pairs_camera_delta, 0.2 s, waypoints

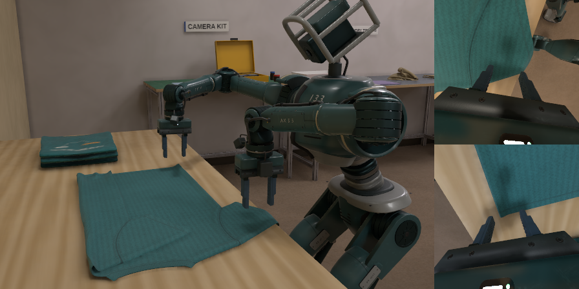R -148 31 1590, -2 97 23, -95 6 -31, 55. L 102 142 1136, 0 97 23, 95 -7 30, 56. Base. Camera 1269, -1 -97 -24

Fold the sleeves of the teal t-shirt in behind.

R: position x=+3 y=+14 z=+6 rotation rx=+0.0 ry=+0.2 rz=-1.0 grip=-3 | L: position x=+6 y=+15 z=+9 rotation rx=+0.5 ry=+0.2 rz=-1.0 | base forward=+0 left=+1 turn_left=+0.0
